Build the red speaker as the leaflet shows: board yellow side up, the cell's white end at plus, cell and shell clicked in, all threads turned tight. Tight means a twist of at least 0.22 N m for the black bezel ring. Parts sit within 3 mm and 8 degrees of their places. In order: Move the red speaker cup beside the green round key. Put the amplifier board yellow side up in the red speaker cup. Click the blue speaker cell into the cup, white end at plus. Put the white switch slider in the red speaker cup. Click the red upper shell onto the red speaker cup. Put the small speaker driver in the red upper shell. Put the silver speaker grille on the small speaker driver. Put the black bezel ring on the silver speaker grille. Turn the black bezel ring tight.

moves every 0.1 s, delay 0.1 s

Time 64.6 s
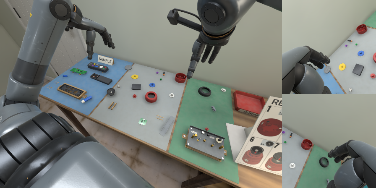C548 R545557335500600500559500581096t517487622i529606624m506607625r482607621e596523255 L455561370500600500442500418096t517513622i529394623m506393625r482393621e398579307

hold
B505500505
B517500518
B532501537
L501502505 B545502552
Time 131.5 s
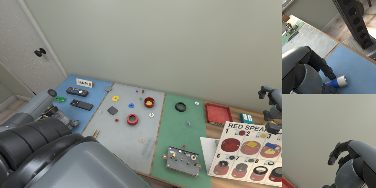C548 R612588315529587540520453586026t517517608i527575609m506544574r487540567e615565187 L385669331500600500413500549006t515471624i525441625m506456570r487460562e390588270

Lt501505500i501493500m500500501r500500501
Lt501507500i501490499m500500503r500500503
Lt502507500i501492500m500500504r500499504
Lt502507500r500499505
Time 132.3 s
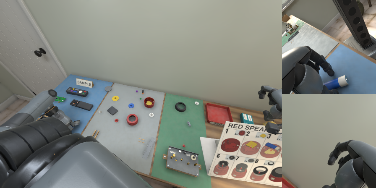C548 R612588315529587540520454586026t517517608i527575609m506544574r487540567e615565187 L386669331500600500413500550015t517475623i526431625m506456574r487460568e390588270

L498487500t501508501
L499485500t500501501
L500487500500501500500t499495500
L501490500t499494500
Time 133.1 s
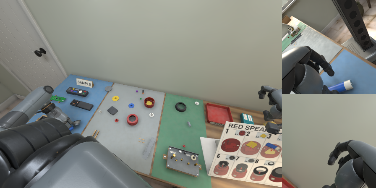C548 R612588315529587540520454586026t517517608i527575609m506544574r487540567e615565187 L385661331500600500413500550016t517477623i526431625m506456575r487460567e388586267

hold
L500506500500505500500
L500513501500509500500
L500515502500508500500
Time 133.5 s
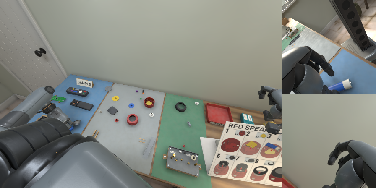C548 R612588315529587540520453586026t517517608i527575609m506544574r487540567e615565187 L385663331500600500416500554016t517477624i526431625m506456575r487460567e388586268

L500514501500505500500
L500512500
L500509499
hold
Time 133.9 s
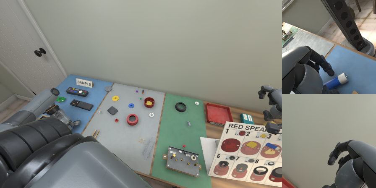C548 R612588315529587540520454586026t517517608i527575609m506544574r487540567e615565187 L385668332500600500420500559016t517476623i526431625m506456575r487460567e390588272

L500506500t500498500i500503500
Lt500496500i500505500
hold
Lt500497500i500505500
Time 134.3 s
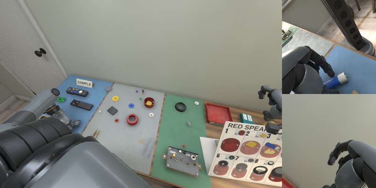C548 R612588315529587540520453586026t517517608i527575609m506544574r487540567e615565187 L385668332499600501420499559013t517475623i525434625m506456575r487460567e389588272

Lt500497500i500505500
Lt500496500i500505500
Li500505500
Lt500495500i500505500
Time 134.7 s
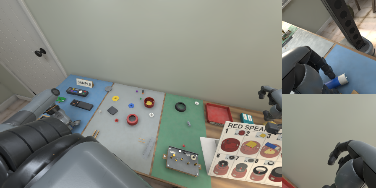C548 R612588315529587540520453586026t517517608i527575609m506544574r487540567e615565187 L385668332499600501420498559010t517474623i525440625m506456575r487460567e389588272

Li500506500
Lt500495500i500506500
Lt500494500i500501500
Lt500492498i499507497m500500499r500500499
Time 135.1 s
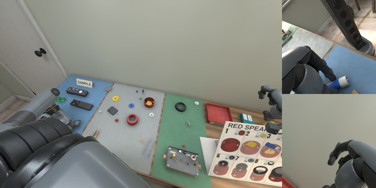C548 R612588315529587540520453586026t517517608i527575609m506544574r487540567e615565187 L385668332499600501420498559007t517474624i524444626m506456575r487460567e389588272

Lt501485496i499513494m500500497r500500497
Lt502479493i499518491
Lt502480494i499516492m500500497r500500497
Lt502479494i499516493m500500497r500500497
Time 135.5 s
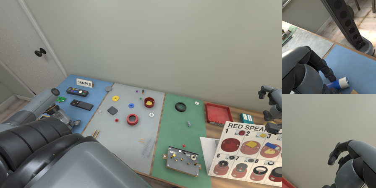C548 R612588315529587540520453586026t517517608i527575609m506544574r487540567e615565187 L385668332499600501420498559005t516473624i524447624m506456572r487460564e390588272

Lm500500497r500500497
Lm500500497r500500497
Lm500500497r500500497
L502504499
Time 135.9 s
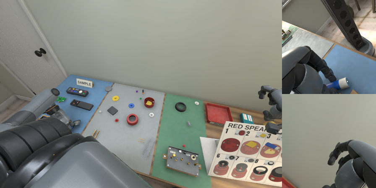C548 R612588315529587540520453586026t517517608i527575609m506544574r487540567e615565187 L385668332499600501419498559005t516473623i524447624m506456569r487460561e390588272

L502498499m500500497r500499497
L503490500t503484496i499511495m500500497
L508478504500497499500
L515470506500493500500t505487497m500499500r500499500
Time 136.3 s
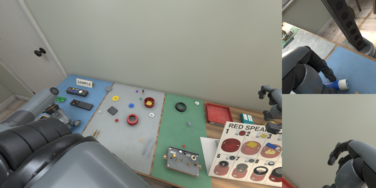C548 R612588315529587540520454586026t517517608i527575609m506544574r487540567e615565187 L386665332500600500419500559003t514471623i524446625m506456565r487459558e390587271

L526467510499489500500
L535469514499485500500
L543478518499481500500
L548487520500478500500e504507496
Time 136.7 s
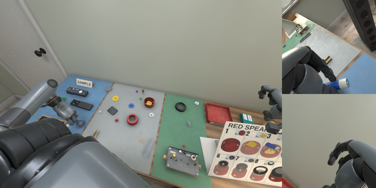C548 R612588315529587540520453586026t517517608i527575609m506544574r487540567e615565187 L398652337499600500410499543004t515471623i524446625m506455565r487458558e388585267

L552494522500477500500e506510498
L554498522500477499500e508514500
L555499522500476499500
L554500522500476500500t505486496i499512495m500501500r500500501
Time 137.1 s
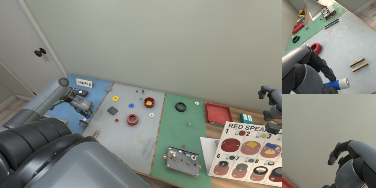C548 R612588315529587540520454586026t517517608i527575609m506544574r487540567e615565187 L421650346499600499400499510004t515471623i524446625m506455565r487458558e391590266

L554499523500476500500
L555499523500476500500
L554500523501476500500
L554500523501476500500
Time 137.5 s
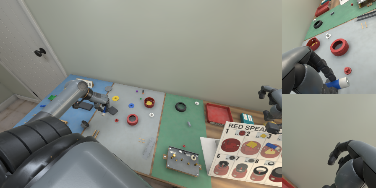C548 R612588315529587540520454586026t517517608i527575609m506544574r487540567e615565187 L444650356499600498403499474004t516471623i524445625m506456565r487458559e395596269

L554499522500476500500
L554499523500476500500e527525517
L555499523501476500500e534528519
L555500523501477501500e539528521
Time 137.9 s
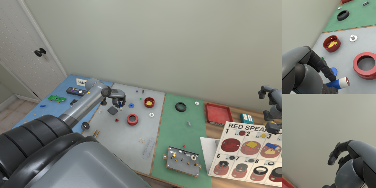C548 R612588315529587540520454586026t517517608i527575609m506544574r487540567e615565187 L467649365500600497419498442004t516471623i524445625m506456565r487458559e404605275

L554500523501477501500
L554499523501476501500
L554501523500476501500
L552503522500477501500
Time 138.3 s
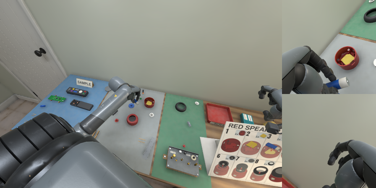C548 R612588315529587540520454586026t517517608i527575609m506544574r487540567e615565187 L490649375501600497444498418004t516471623i524445625m506456565r487458559e422616285

L547509519501479501500
L539515516501482501500
L526518511501487501500
L515516506501492500500
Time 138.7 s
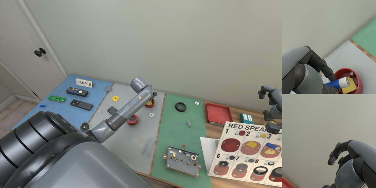C548 R612588315529587540520454586026t517517608i527575609m506544574r487540567e615565187 L509654382501600497470497405004t516471623i524445625m506456565r487458559e443620292

L506510502
hold
hold
hold
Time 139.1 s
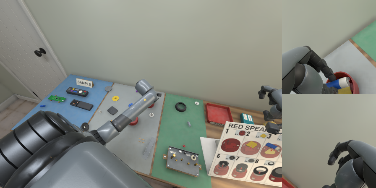C548 R612588315529587540520454586026t517517608i527575609m506544574r487540567e615565187 L512657383501600497474498403004t516471623i524445625m506456565r487458559e448621293

L500505501500497501500
L500510501500495501500
L500511501499495500500
L500509500499497500500
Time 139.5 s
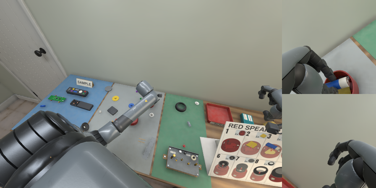C548 R612588315529587540520454586026t517517608i527575609m506544574r487540567e615565187 L512660383501600497479497402004t516471623i524445625m506456565r487458559e449621292

L500507500500498500500t505487497
L500506500
L499505500
L499505500
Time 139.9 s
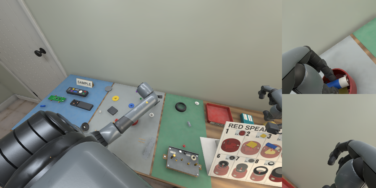C548 R612588315529587540520454586026t517517608i527575609m506544574r487540567e615565187 L512663384501600497481497402004t518472624i524445625m506456565r487458559e450621292

L500503500
L500502500
hold
hold
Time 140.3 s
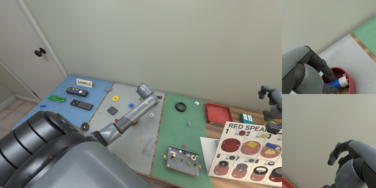C548 R612588315529587540520454586026t517517608i527575609m506544574r487540567e615565187 L511664384501600497481497402004t518472624i524445625m506456565r487458559e450622292

hold
L500504500
L500508500
L500510499t502486496
L500512499
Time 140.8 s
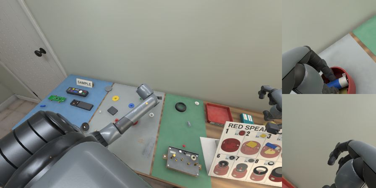C548 R612588315529587540520453586026t517517608i527575609m506544574r487540567e615565187 L512665384501600497481498402005t518472624i524445625m506456565r487458559e450622292

L500514499
L500514500t503484495i499514494
L499511500t504482495i499515494r500500499
L499505499
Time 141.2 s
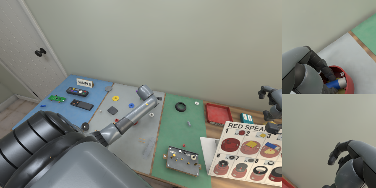C548 R612588315529587540520453586026t517517608i527575609m506544574r487540567e615565187 L512667384501600497481498402005t516472623i524446624m506456565r487458559e450622292

L499502499t505480494i499516493m500499499
L499498499
L499496500i499518492m500499498r500499499
L500494500
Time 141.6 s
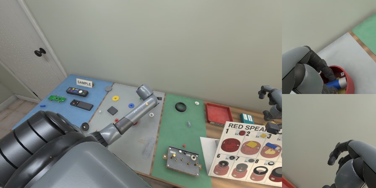C548 R612588315529587540520454586026t517517608i527575609m506544574r487540567e615565187 L511666383501600497481497402004t517471623i524445625m506455565r487458558e450622291

L500494500
L500496499
hold
hold
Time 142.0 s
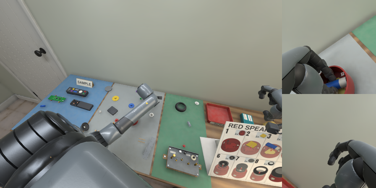C548 R612588315529587540520453586026t517517608i527575609m506544574r487540567e615565187 L511665384501600497481497402004t517471623i524445625m506455563r486457557e450622292

hold
L500503500
L500505500t503486496i499514494
L500505500t501495499i500505498
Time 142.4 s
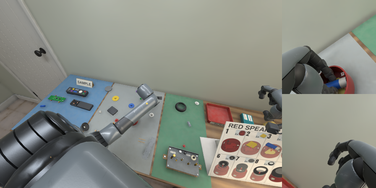C548 R612588315529587540520454586026t517517608i527575609m506544574r487540567e615565187 L511666384501600497481497402004t517471623i524445625m506455563r486457557e450622291

L500504500t500501500i500499500
Lt500501500i500499500
Lt500501500i500498500
Lt500502500i500498500
Lt501504500i501496500
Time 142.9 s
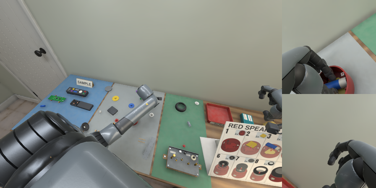C548 R612588315529587540520453586026t517517608i527575609m506544574r487540567e615565187 L512667384501600497481497402007t516473623i524443625m506455563r486457557e450622291

L500496500
L500489500m500500501
L498481499t500499500i500497500m500501502r500501501
L495476499500501500500t500499500i501494500m500501505r500501504
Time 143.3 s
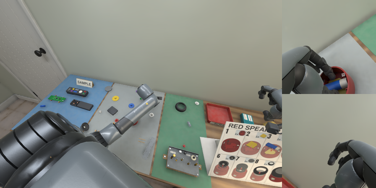C548 R612588315529587540520454586026t517517608i527575609m506544574r487540567e615565187 L512665384501600497481497402013t517477623i525440625m506455564r486457557e450622291

L487473497500502500500t500505500i501489500m500500506r500502506
L476473494500503501500t500511500i502485500m500500506r500502507
L462480490500505501500t500516500i502483500m500500506r500501505
L452487488500506500500t500513500i502486500m500501505r500500504
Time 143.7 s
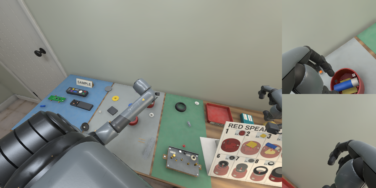C548 R612588315529587540520454586026t517517608i527575609m506544574r487540567e615565187 L506654382500600497479497402021t517480623i526429625m506456570r487459563e445621290

L446494486500507500500r500500502
L444498485501507500500t500503500
L443500485501508500500
L443501486500508500500
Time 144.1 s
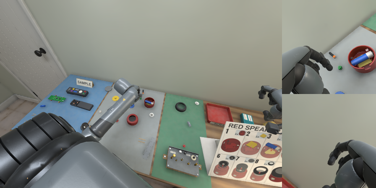C548 R612588315529587540520453586026t517517608i527575609m506544574r487540567e615565187 L484650377500600498469498405040t517493623i527416625m506457575r487460566e429620281

L445503486500507500500
L447507487500507500500
L454515489500506500500
L463522491501505500500
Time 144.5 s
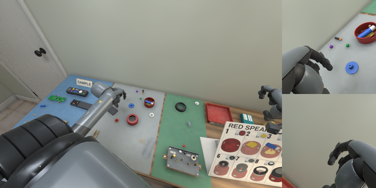C548 R612588315529587540520453586026t517517608i527575609m506544574r487540567e615565187 L460651371500600499458499409040t517493623i527416625m506457575r487460566e413613269

L475523494501504501500
L486518496
L495510498500501500500
hold
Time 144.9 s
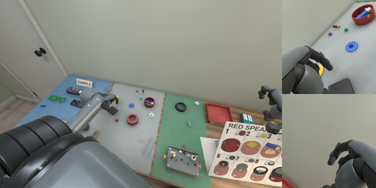C548 R612588315529587540520454586026t517517608i527575609m506544574r487540567e615565187 L448660368499600500453500412040t517493623i527416625m506457575r487460566e408609263

hold
L500500500
L499501500
L497506500500501500500
L495512500500502500500
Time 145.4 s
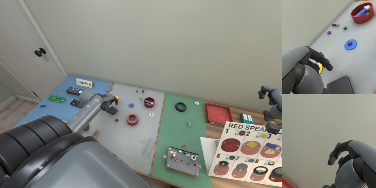C548 R612588315529587540520454586026t517517608i527575609m506544574r487540567e615565187 L447661368500600500452500412040t517493623i527416625m506457575r487460566e408609263

L495515499500502500500
L497515499
L499512500
L500508500
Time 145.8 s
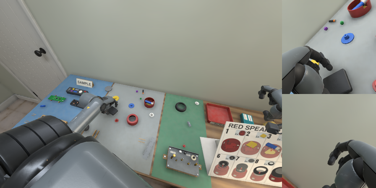C548 R612588315529587540520454586026t517517608i527575609m506544574r487540567e615565187 L445668368500600500450500413040t517493623i527416625m506457575r487460566e408609263

L500504500
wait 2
Lt500496500i500502500
Lt500494500i500505500
hold
